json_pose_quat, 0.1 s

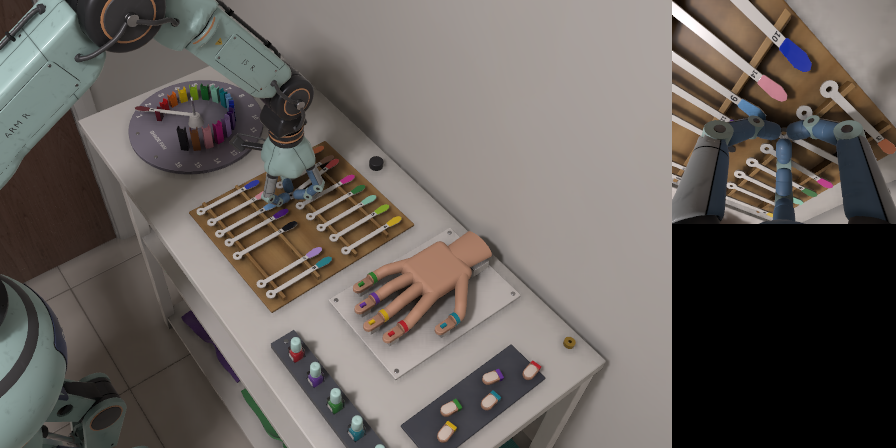R 529 23 816, 0 0 -100, 97 22 0, 10, tips 0 -13 133, 11 6 133, -11 7 133. Base. Camera 78 -766 1829, 37 52 -77, 82 -57 0
{"arm": {"position": [0.529, 0.023, 0.816], "rotation": [0.002, 0.623, 0.782, 0.001], "gripper": 0.010, "thumb": [0.000, -0.013, 0.133], "index": [0.011, 0.006, 0.133], "middle": [-0.011, 0.007, 0.133]}, "base": [0.000, 0.000, 0.000]}

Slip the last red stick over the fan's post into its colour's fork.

{"arm": {"position": [0.529, 0.023, 0.830], "gripper": 0.000, "thumb": [0.000, -0.010, 0.130], "index": [0.006, 0.004, 0.130], "middle": [-0.007, 0.004, 0.130]}}
